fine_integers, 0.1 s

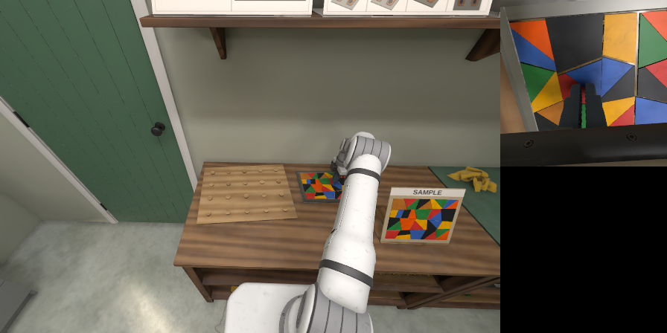R 704 -277 805, 0 0 -100, -100 -6 0, 4. Base. Camera 5 152 1568, 72 2 -70, 3 -100 0
70396,-27739,80469,-22855,21478,6,435,0,0,0

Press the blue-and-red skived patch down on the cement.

70415,-28109,79538,-22880,21468,-11,717,5,-1,1
